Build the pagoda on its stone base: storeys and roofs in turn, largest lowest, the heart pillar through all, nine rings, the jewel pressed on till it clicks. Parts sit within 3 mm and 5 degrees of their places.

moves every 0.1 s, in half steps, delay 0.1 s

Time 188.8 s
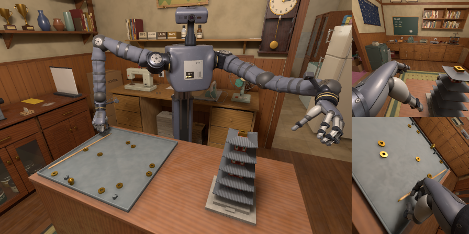C525 R386635491502598518509518402008t517530605i518562607m506544573r490540565l479539559e390507523 L604570374433571478498528596096t515512623i521394624m504394625r487393622l472396602e618555483

R502498500492460496500t500503499i500497499m500500499r500500499l500500499
R502498500494460498500t500499502i499503502m500500502r500500501l500500501
R502498498494460498500
R502498498492462498500t500499501r500500501
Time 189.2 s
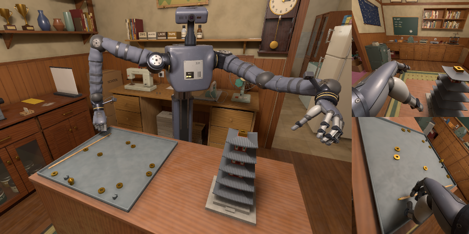C525 R387635490500599513539512409007t517531606i518562608m506543574r490540565l478539559e390508515 L604570374433571478498528596096t515512623i521394624m504394625r487393622l472396602e618555483

R502500500492462496500i500501500
R502500500492460496500
R500500498492460498500
R502500498494462498500
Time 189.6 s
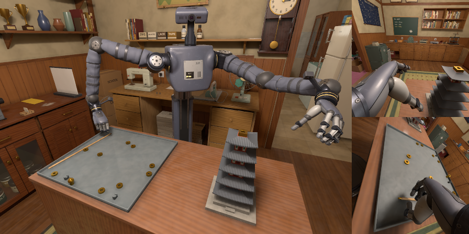C525 R387635490499600506565505424008t517531606i518563608m506543574r490540566l478539559e389511512 L604570374433571478498528596096t515512623i521394624m504394625r487393622l472396602e618554483

R502502498494462498500
R500502498492466498500
R500500500494470498500
R502502498496476498500
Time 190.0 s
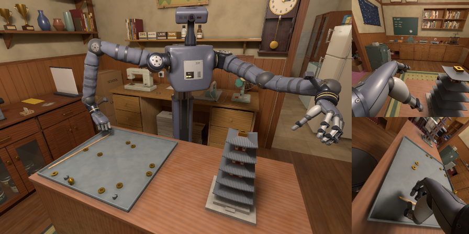C525 R387635489500600501583501444008t517531606i518563608m506544574r490540566l478539559e389513510 L604570374433571478498528596096t515512623i521394624m504394625r487393622l472396602e618554483

R504506492498486498500
R504508490498494500500
R504504494
R502500498500500500500
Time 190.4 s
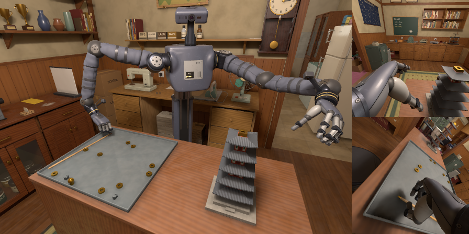C525 R388636487500600500587500450008t517531606i518563608m506544574r490540566l478539559e389515509 L604570374433571478498528596096t515512623i521394624m504394625r487393622l472396602e618554483

hold
hold
R500512498
R498522496
R498528498
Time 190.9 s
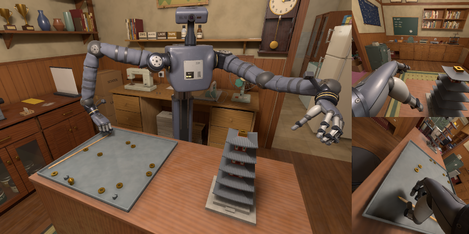C525 R388638487500600500587500450008t517531606i518563608m506544574r490540566l478539559e388517508 L604570374433571478498528596096t515512623i521394624m504394625r487393622l472396602e618555483

R498528500
R500522498
R500516498
R500508500
